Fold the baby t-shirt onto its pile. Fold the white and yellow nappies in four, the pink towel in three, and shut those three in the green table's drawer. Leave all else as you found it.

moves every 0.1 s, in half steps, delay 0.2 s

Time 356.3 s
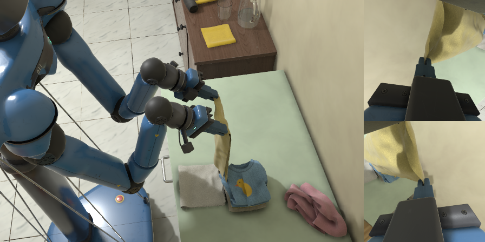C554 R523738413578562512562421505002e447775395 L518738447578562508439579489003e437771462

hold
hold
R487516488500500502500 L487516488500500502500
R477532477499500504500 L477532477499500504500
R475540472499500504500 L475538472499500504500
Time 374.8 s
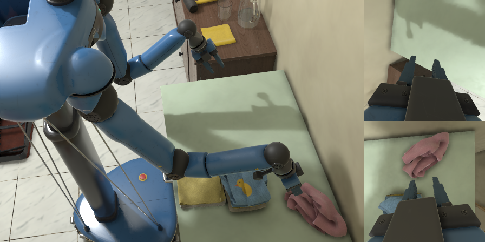C554 R584799395540591499523489403038e485772405 L526797533552585491415549480040e428785519

R502520514487468504500
R504520515488468502500
R504522517488468502500
R504522517490468503500
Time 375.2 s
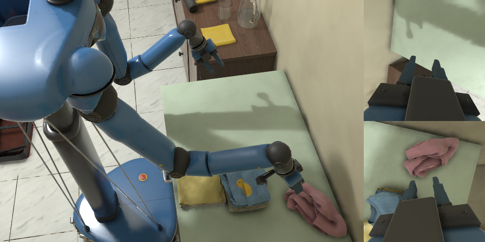C554 R585804399538593500548480415038e486771406 L526797533552585491415549480040e428785519

R504522515489470505500
R504522513489470505500
R504522513490470503500
R504520513490470503500
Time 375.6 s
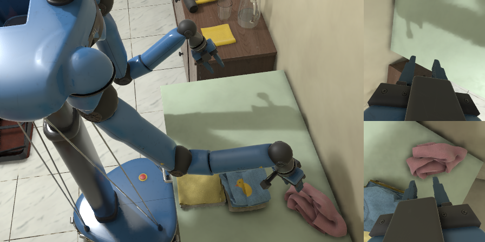C554 R586810402535594500568475431038e487770407 L526797533552585491415549480040e428785519

R502520512489468505500
R502522512489466505500
R502522512491464505500
R503522510491464505500
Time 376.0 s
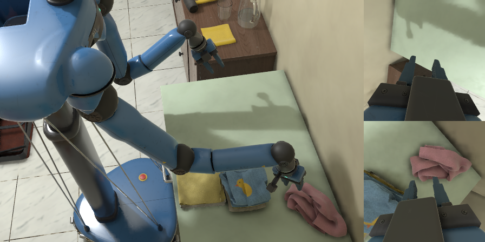C554 R587814405533595501581473449038e489769408 L526797533552585491415549480040e428785519

R503522510489464505500
R503522510491466505500
R503524510493468505500
R503524508494472503500
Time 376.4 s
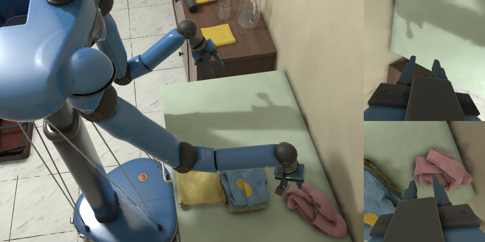C554 R588820407528596502594473478038e492767409 L526797533552585491415549480040e428785519

R503524508494478503500
R505526507495484503500
R508528503498490502500
R508532501
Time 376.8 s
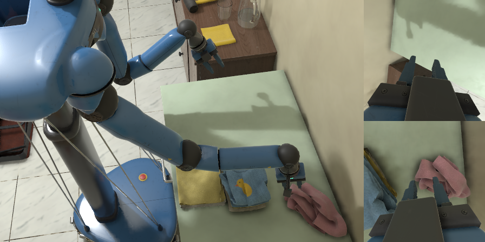C554 R588825409525597503597476497038e494765409 L526797533552585491415549480040e428785519

R508538501500498500500
R510542501
R510542501
R508534501
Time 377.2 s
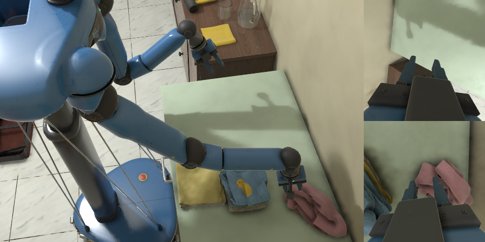C554 R590832410523597503597477502038e497762410 L526797533552585491415549480040e428785519

R506524501
hold
R500502500
hold
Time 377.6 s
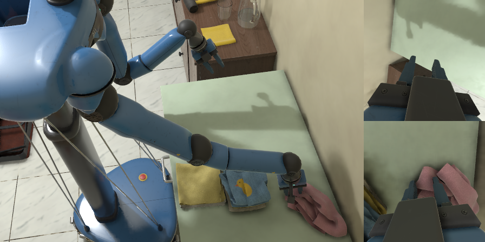C554 R592840410523597503597477502038e502758410 L526797533552585491415549480040e428785519

R500502500500500500495
hold
R500502500
hold
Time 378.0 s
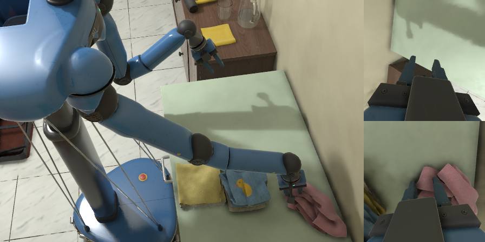C554 R592840410524597503597476502038e503758410 L526797533552585491415549480040e428785519

hold
hold
R500500500500500500490
hold
R498502500
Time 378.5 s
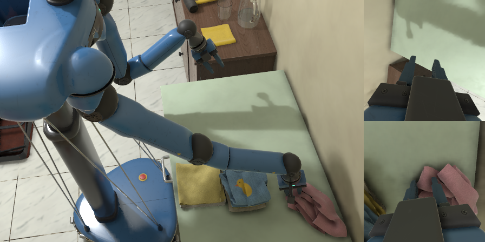C554 R592840410524597503597476502034e503757410 L526797533552585491415549480040e428785519

hold
hold
R500502500500500500490
hold
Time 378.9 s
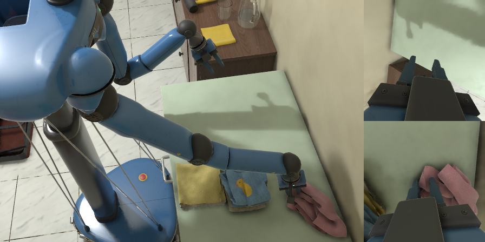C554 R592840410524597503597476502024e502758410 L526797533552585491415549480040e428785519

R500502500500500500497
hold
R498504500500500500492
hold
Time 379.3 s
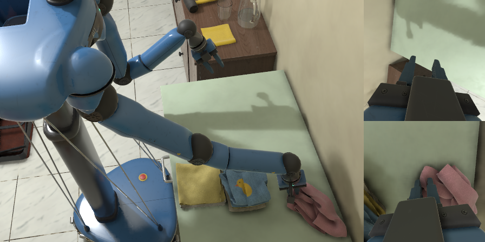C554 R592840410524597503597476502016e502758410 L526797533552585491415549480040e428785519

R498504500500500500497
hold
R498504500
hold
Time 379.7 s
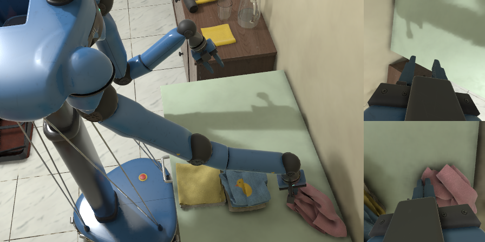C554 R592840410525597503597475502006e502758410 L526797533552585491415549480040e428785519

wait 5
R502484500502500498500
R502462500503500496500
R504448499501500492490
R506442501499498490500
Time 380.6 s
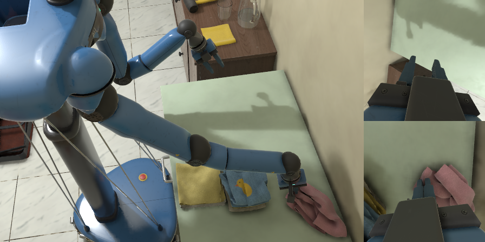C554 R592838410526597503597474502005e501759410 L526797533552585491415549480040e428785519

R506438501499498490500
R506434501501498490500
R508430501502498488500
R510424503502498486500
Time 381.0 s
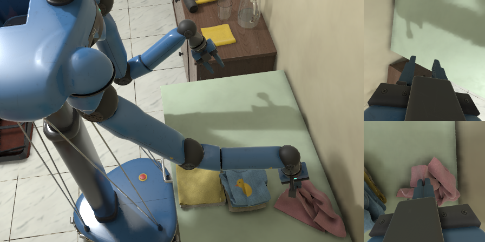C554 R594825410532595504595468503005e495764410 L526797533552585491415549480040e428785519

R509418505500496482500
R511414508501496480500
R511412510501496480500
R511410510501496480500
